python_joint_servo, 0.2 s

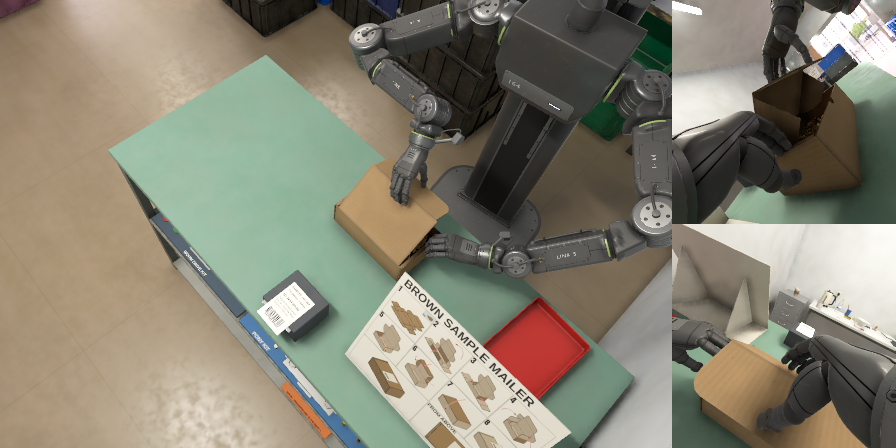R joints 60 48 -66 127 33 -74 85, 507 -95 968, 16 33 -93, 99 -9 14, 66, tips 13 -1 104, 18 78 105, 3 78 105, -11 79 102, -23 77 91. L joints 82 37 -116 86 32 22 45, 551 22 878, 20 -55 -81, -28 76 -59, 26, tips 13 -20 104, 18 -59 105, 3 -59 105, -11 -59 102, -23 -61 92. Torso joints 708. Base. Camera 1203 162 2084, -40 -27 -88, -63 78 4
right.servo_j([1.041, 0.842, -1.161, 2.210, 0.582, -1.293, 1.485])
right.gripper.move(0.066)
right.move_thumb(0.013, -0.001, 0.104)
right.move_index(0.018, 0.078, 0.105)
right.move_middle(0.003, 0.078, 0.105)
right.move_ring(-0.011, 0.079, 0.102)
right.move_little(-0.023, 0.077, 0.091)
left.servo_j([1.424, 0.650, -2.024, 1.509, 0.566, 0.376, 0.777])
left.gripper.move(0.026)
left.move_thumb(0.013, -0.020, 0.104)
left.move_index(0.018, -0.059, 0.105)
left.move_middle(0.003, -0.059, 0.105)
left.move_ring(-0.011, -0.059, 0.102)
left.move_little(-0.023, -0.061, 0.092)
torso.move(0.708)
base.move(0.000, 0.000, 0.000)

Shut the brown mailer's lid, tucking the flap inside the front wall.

right.servo_j([0.993, 0.839, -1.211, 2.235, 0.351, -1.273, 1.517])
right.gripper.move(0.063)
right.move_thumb(0.013, 0.002, 0.104)
right.move_middle(0.003, 0.077, 0.105)
right.move_ring(-0.011, 0.077, 0.102)
right.move_little(-0.024, 0.078, 0.091)
left.servo_j([1.421, 0.639, -2.035, 1.497, 0.563, 0.372, 0.780])
left.gripper.move(0.011)
left.move_index(0.017, -0.043, 0.101)
